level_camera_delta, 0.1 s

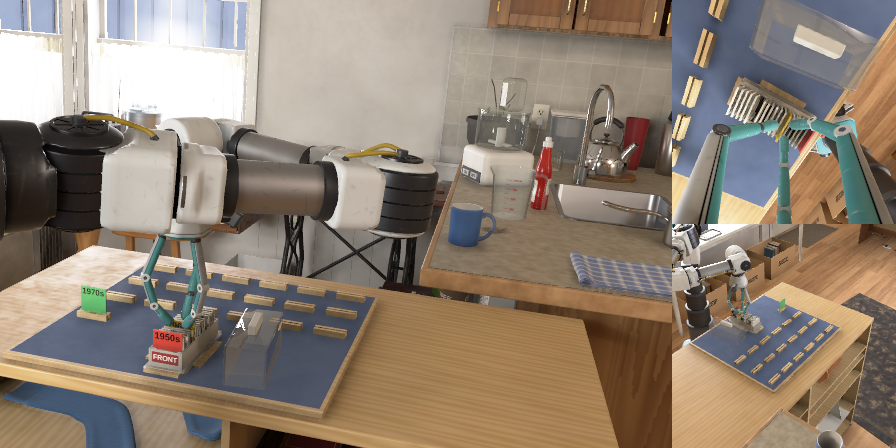R -219 478 1081, -2 100 1, -25 0 -97, 21, tips 0 -17 200, 15 9 199, -14 9 200. Base. Camera 561, 2 27 96, 100 -8 0

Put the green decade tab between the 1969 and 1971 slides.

R487483509500500500501t500500500i500500500m500500500 B500500500
